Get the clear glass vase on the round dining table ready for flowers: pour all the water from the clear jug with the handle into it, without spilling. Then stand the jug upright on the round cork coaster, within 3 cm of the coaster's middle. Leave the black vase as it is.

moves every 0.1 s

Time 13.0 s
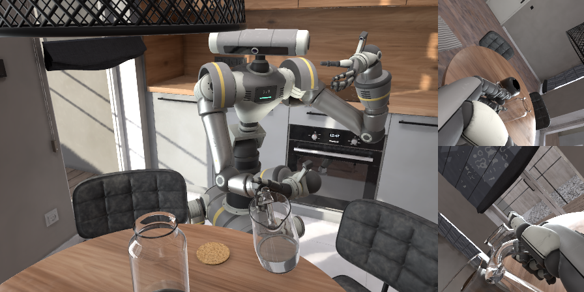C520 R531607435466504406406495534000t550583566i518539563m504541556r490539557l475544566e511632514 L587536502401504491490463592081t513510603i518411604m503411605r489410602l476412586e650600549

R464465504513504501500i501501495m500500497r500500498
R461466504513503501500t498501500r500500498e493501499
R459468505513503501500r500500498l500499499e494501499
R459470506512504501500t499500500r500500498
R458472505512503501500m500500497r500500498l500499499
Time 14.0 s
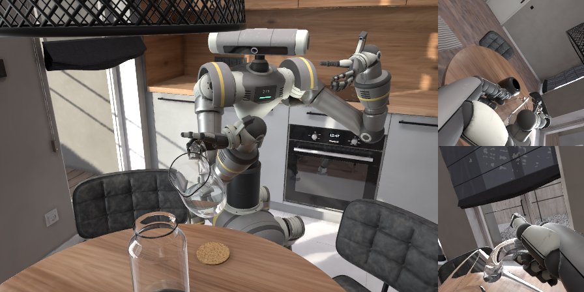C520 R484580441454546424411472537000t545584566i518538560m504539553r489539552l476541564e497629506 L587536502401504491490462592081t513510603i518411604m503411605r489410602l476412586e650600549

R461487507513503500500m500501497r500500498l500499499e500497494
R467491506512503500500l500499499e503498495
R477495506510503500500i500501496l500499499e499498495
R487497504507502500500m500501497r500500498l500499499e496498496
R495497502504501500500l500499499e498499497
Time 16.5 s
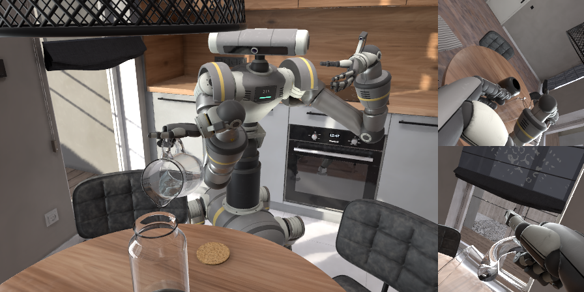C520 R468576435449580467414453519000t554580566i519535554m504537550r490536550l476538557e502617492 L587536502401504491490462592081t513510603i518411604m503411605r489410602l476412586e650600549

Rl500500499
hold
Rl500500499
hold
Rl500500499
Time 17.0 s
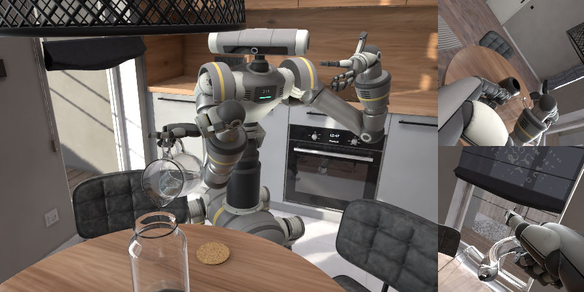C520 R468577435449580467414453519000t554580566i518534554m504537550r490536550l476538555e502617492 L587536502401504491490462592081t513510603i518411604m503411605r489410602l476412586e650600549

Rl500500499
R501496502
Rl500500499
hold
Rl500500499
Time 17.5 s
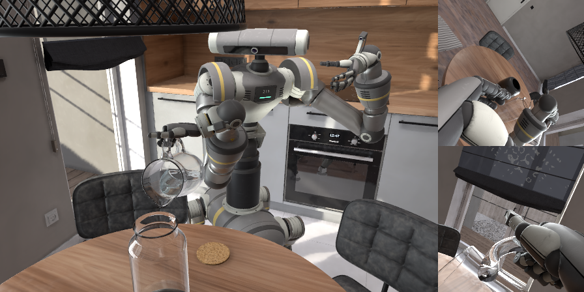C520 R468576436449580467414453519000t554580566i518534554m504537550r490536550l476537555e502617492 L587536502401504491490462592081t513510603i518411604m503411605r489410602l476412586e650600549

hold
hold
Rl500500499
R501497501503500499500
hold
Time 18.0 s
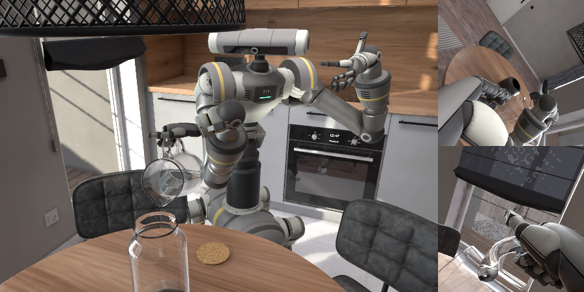C520 R468576436449580467414453519000t554580566i518534554m504537550r490536550l476537555e502617492 L587536502401504491490462592081t513510603i518411604m503411605r489410602l476412586e650600549

R501496501502500499500
Rl500500499
hold
hold
hold
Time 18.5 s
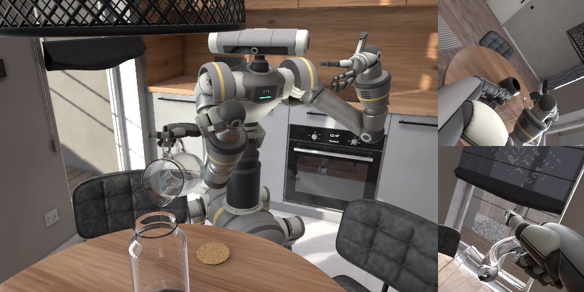C520 R468576435449580467414453519000t554580566i518534554m504537550r490536550l476537554e502617492 L587536502401504491490462592081t513510603i518411604m503411605r489410602l476412586e650600549

hold
hold
hold
hold
hold
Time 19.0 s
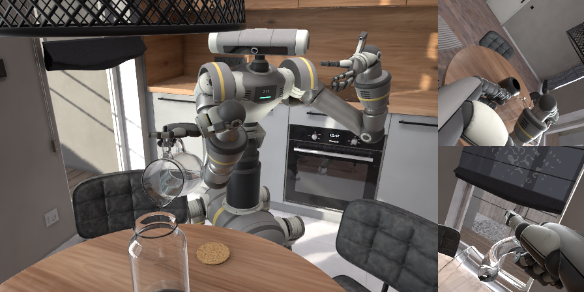C520 R468576435449580467414453519000t554580566i518534554m504537550r490536550l476537554e502617492 L587536502401504491490462592081t513510603i518411604m503411605r489410602l476412586e650600549

hold
R498496501504499499500
R496496500505497499500
R495496500505496500500m500501497
R495497500505496500500l500500499
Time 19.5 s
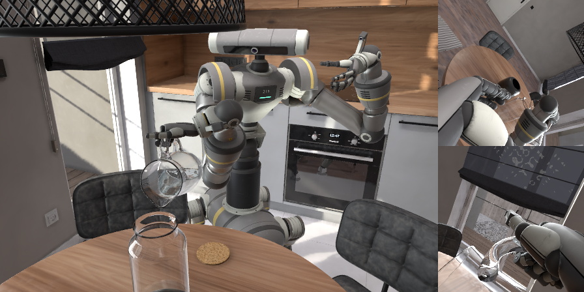C520 R467576435450580468414451514000t554580566i518535554m504537550r490536550l476537554e501617492 L587536502401504491490462592081t513510603i518411604m503411605r489410602l476412586e650600549

R495497500505496500500
R496497500505497500500
R498497499505498500500
R499496499505499500500
R500495498505499499500
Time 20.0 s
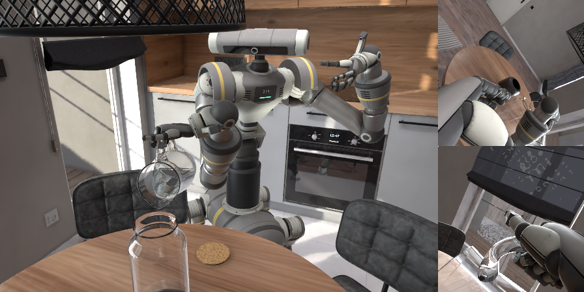C520 R465576434450581470414449507000t554580566i518534554m504537550r490536550l476537554e499617492 L587536502401504491490462592081t513510603i518411604m503411605r489410602l476412586e650600549

R501494498506499498500
R501494498506500498500
R501494498506500499500
R500495498506500499500
R500495498506500499500e507496496
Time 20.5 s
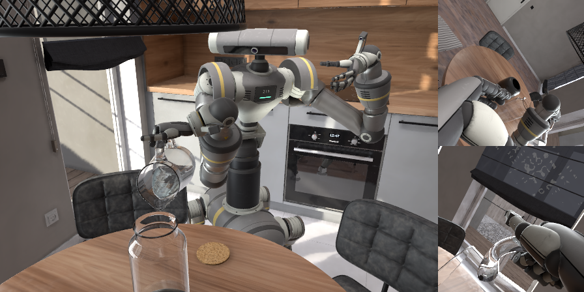C520 R464575433450583475414449503000t554580566i518535554m504536550r490536550l476537554e499615490 L587536502401504491490462592081t513510603i518411604m503411605r489410602l476412586e650600549

R501495498506500499500e511495496
R502494497506500498500e510495496
R501494497506500498500e506494495
R501495498506500499500e503495495
R501495498506501499500e502495496
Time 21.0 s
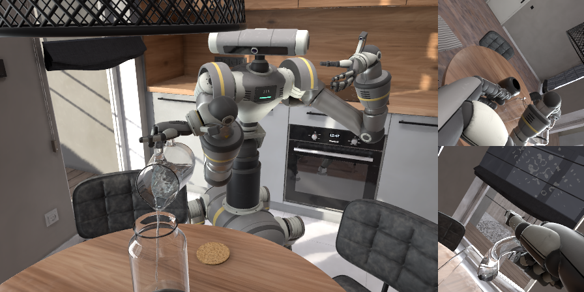C520 R464575431451585481414450499000t554580566i518535554m504536550r490536550l476537554e503612488 L587536502401504491490462592081t513510603i518411604m503411605r489410602l476412586e650600549

R500494497507501499500
R500494497507500498500
R501495497506500498500
R501495497506500499500
R501495497506500499500
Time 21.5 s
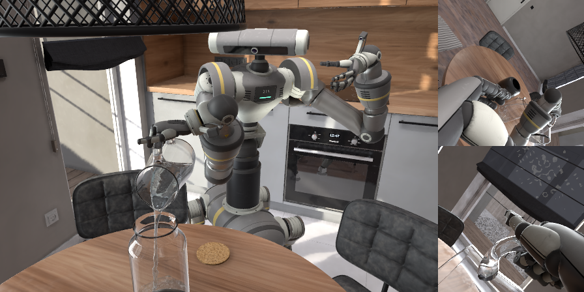C520 R464574429451586488413450496000t554580566i518535554m504536550r490536550l476537554e503609486 L587537502401504491490462592081t513510603i518411604m503411605r489410602l476412586e650600549

R500495498506500498500
R500495498506500498500
R501496497506500499500
R501495497506500499500
R501495497506500499500
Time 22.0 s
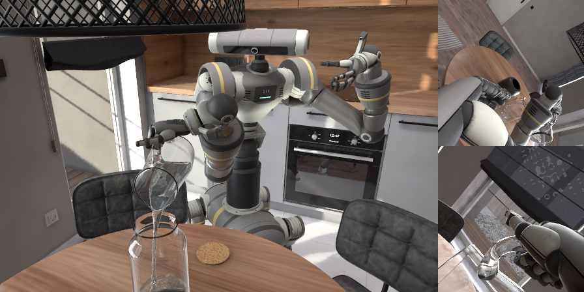C520 R464573427452588494413452493000t554580566i518535554m504536550r490536550l476537554e503606484 L587537502401504491490462592081t513510603i518411604m503411605r489410602l476412586e650600549

R500495497505500499500
R500495497506499499500
R500495497506499499500
R501495497505500499500
R501495497506500498500
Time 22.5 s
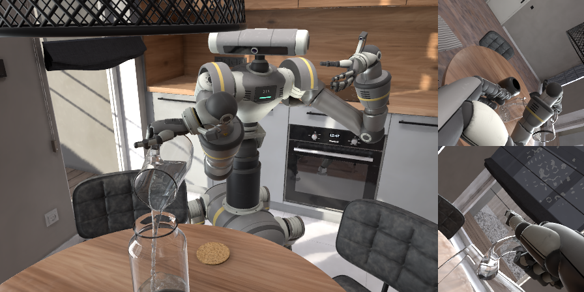C520 R464572425452588499413452489000t554580566i518535554m504536550r490536550l476537554e503604482 L587536502401504491490462592081t513510603i518411604m503411605r489410602l476412586e650600549

R501495497506500498500
R500496497506500499500
R500496497506500499500
R500496496506500499500
R501496496506500499500
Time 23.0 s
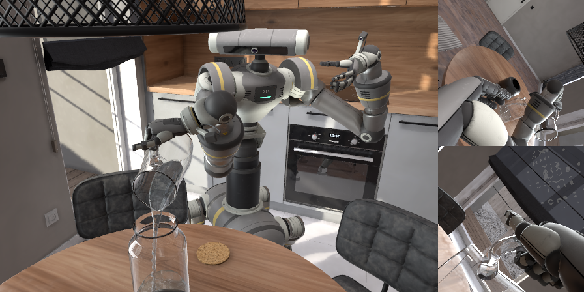C520 R463572423453588506412454486000t554580566i518535554m504536550r490536550l476537554e503600480 L587536502401504491490462592081t513510603i518411604m503411605r489410602l476412586e650600549

R501496496506500499500
R501495495506500499500
R500496494506500499500
R500496494506500499500
R500497495507500498500e504491497
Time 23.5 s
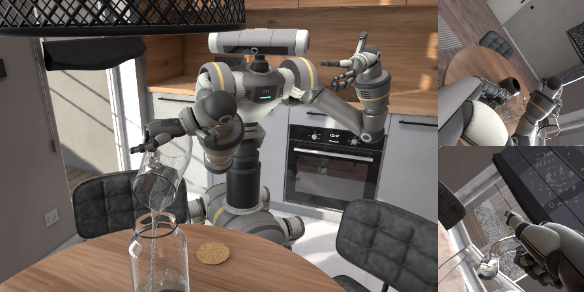C520 R463571420453588513412456482000t554580566i518535554m504536550r490536550l476537554e503596478 L587536502401504491490462592081t513510603i518411604m503411605r489410602l476412586e650600549

R500496495507500498500e507491498
R501496494506500499500e507490498
R501496495506500499500e504491498
R500497496505500499500e501492498
R500497498504500499500
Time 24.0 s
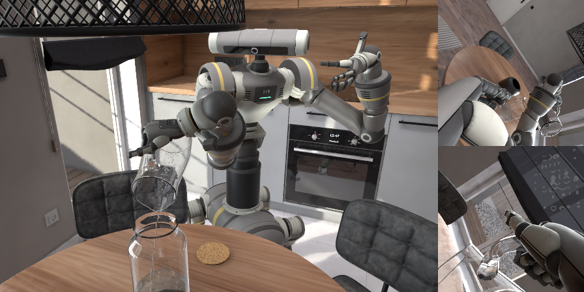C520 R463571417454587520412458479000t554580566i518535554m504536550r490536550l476537554e506592476 L587536502401504491490462592081t513510603i518411604m503411605r489410602l476412586e650600549

hold
hold
hold
hold
hold
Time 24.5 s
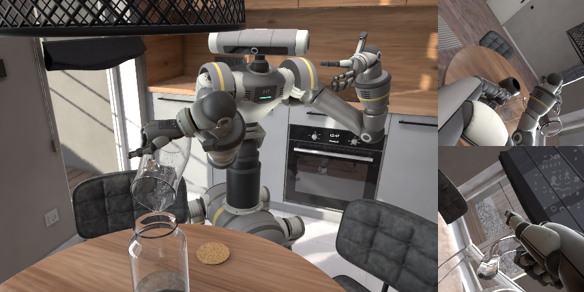C520 R463571417455587520412459479000t554580566i518535554m504536550r490536550l476537555e506591476 L587537502401504491490462592081t513510603i518411604m503411605r489410602l476412586e650600549

hold
hold
hold
hold
hold
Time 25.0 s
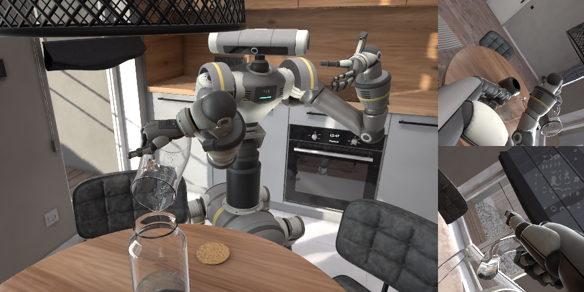C520 R463571417454587520412459479000t554580566i518535554m504536550r490536550l476537555e506591476 L587536502401504491490462592081t513510603i518411604m503411605r489410602l476412586e650600549

hold
hold
hold
hold
hold
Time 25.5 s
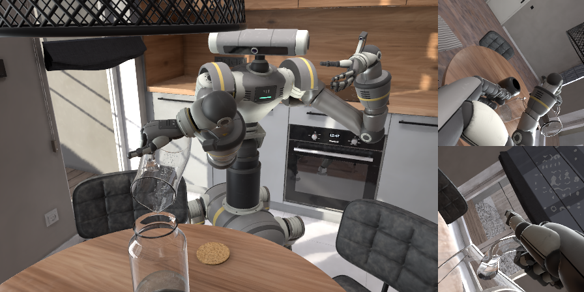C520 R463571417454587520412459479000t554580566i518535554m504536550r490536550l476537555e506591476 L587536502401504491490462592081t513510603i518411604m503411605r489410602l476412586e650600549

hold
hold
hold
hold
R501498503499500499500
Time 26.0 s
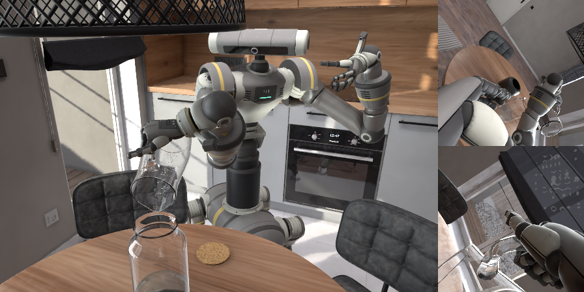C520 R463571417454587520412459479000t554580566i518535554m504536550r490536550l476537555e506591476 L587536502401504491490462592081t513510603i518411604m503411605r489410602l476412586e650600549

R501498507495499499500
R501498512491499499500
R502498514489499499500
R504499515487499499500
R505500517485499498500
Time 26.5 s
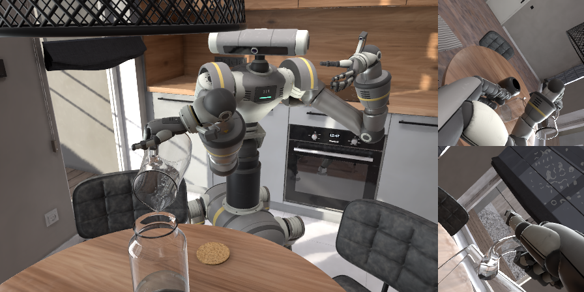C520 R464571422455589503412456485000t554580566i518535554m504536550r490536550l476537554e507600480 L587536502401504491490462592081t513510603i518411604m503411605r489410602l476412586e650600549

R506501519484498498500
R507501519485498499500
R509502519485499499500
R511502519484499498500
R511503519484499498500
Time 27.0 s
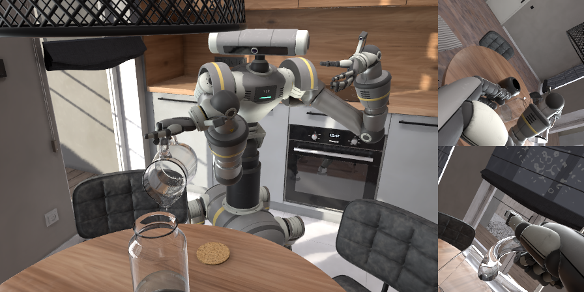C520 R468573431457585469411454499000t554580566i518535554m504536550r490536550l476537554e511613490 L587536502401504491490462592081t513510603i518411604m503411605r489410602l476412586e650600549

R511504519485499499500m500502497
R512506518485499499500l500500499e500524525
R512506517484499499500e499525526
R511506517484499500500l500500499
R511506516484500500500e492523526
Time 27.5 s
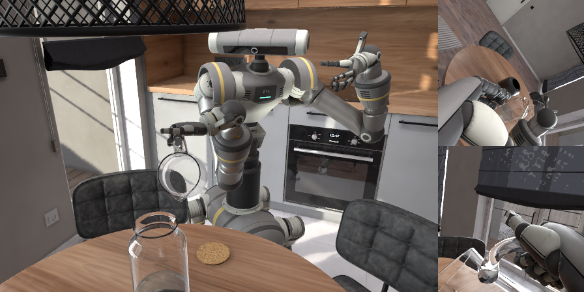C520 R474577440458569442411456512000t554580566i518534554m504537549r490536549l476537553e512626504 L587536502401504491490462592081t513510603i518411604m503411605r489410602l476412586e650600549

R511507516484500500500l500500499e481521526
R510508516484500499500i501501497r500501497e476520525
R510508516484500499500l500500499e475518524
R511509515484500500500e474516524
R510510515483501500500l500500499e474513524
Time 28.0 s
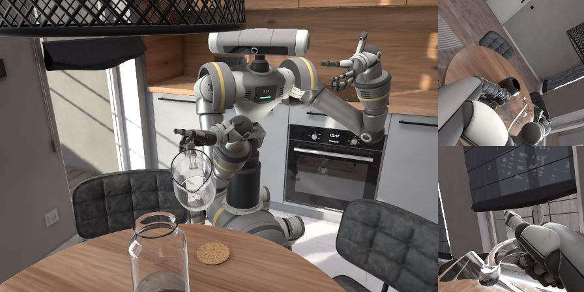C520 R480582448457545422412460525000t554580567i519534554m504536549r490536548l476537552e499636519 L587537502401504491490462592081t513510603i518411604m503411605r489410602l476412586e650600549

R509511515483501499500e480512526
R509512515483500499500e486510528
R509513514483500499500i500501496m500501497r500501497l500500499e481508525
R508515514483500498500e476505520
R508517514483500498500e479504521
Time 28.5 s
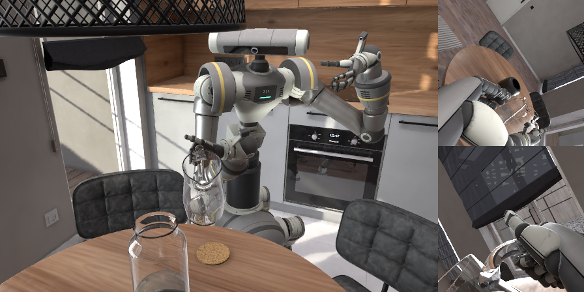C520 R485589455457517411412471537000t554580567i518533553m504536549r490535547l476537551e487640533 L587536502401504491490462592081t513510603i518411604m503411605r489410602l476412586e650600549

R508519514482499498500l500500499e486503525
R508521514482499498500e489503526
R507525513483499498500i501502496m501502497e490502523
R506528512483499498500l500500499e496503524
R505531509486499498500e500503521
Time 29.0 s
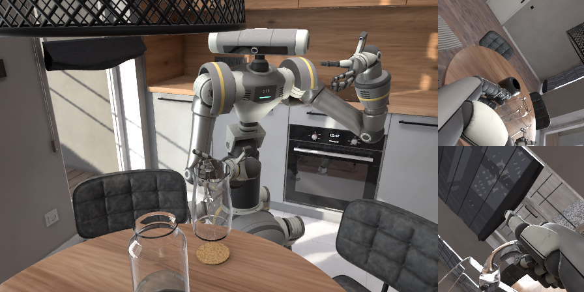C520 R490602462459488409411485542000t554580567i518532553m504536548r490535547l476537551e481641546 L587537502401504491490462592081t513510603i518411604m503411605r489410602l476412586e650600549

R504531507490499498500i501502496m500502497
R502526504494500498500
R500518501
R500509500499500499500
hold
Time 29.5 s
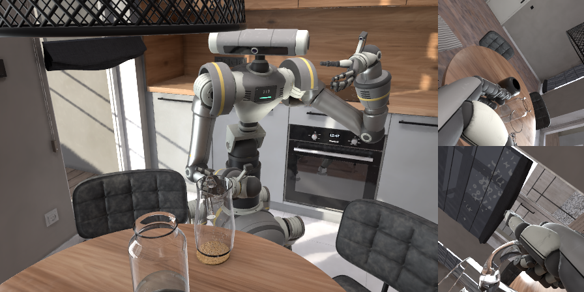C520 R491614464460480411410489543000t554580567i518532553m504535548r490535547l476536550e481642551 L587536502401504491490462592081t513510603i518411604m503411605r489410602l476412586e650600549

hold
R500498500
R500498500498500499500
hold
R500498500497500499500
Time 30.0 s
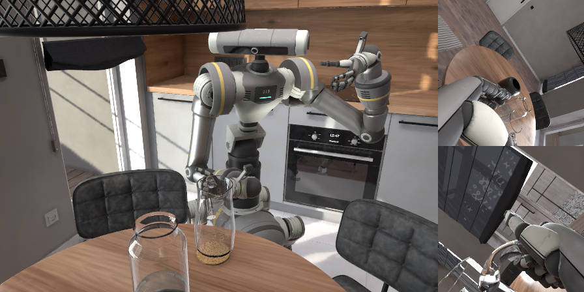C520 R491615464460480411410489543000t554580567i518532553m504535548r490535547l476536550e481642551 L587536502401504491490462592081t513510603i518411604m503411605r489410602l476412586e650600549

hold
hold
hold
hold
hold
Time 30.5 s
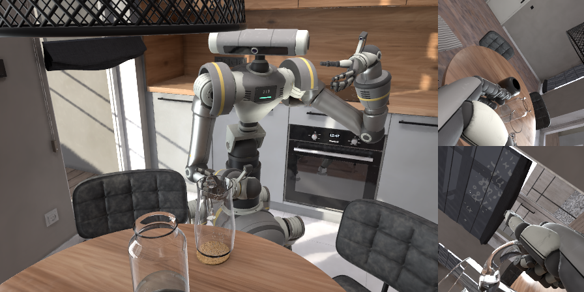C520 R491614464460478411410490543000t554580567i518532553m504535548r490535547l476536550e481642551 L587536502401504491490462592081t513510603i518411604m503411605r489410602l476412586e650600549

hold
hold
hold
hold
hold
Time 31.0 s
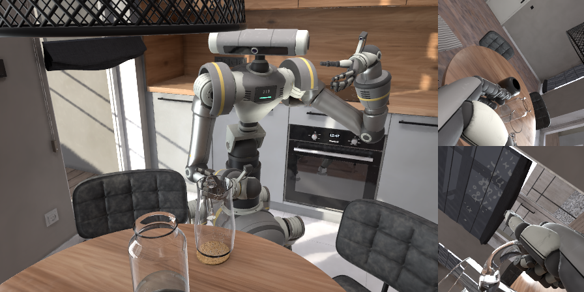C520 R491614464460478411410490543000t554580567i518532553m504535548r490535547l476536550e481642551 L587536502401504491490462592081t513510603i518411604m503411605r489410602l476412586e650600549

R499501501
R498505501
R497507501
R498507500
R499507500
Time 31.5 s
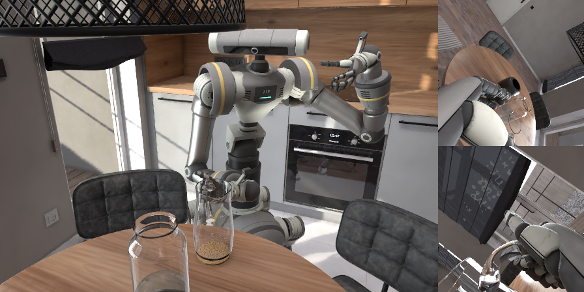C520 R490618464460478411410490543000t554580567i518532553m504535548r490535547l476536550e481641552 L587536502401504491490462592081t513510603i518411604m503411605r489410602l476412586e650600549

R499506500
R499505501
R500504501
hold
R500502499499500499500m500502497l499500499
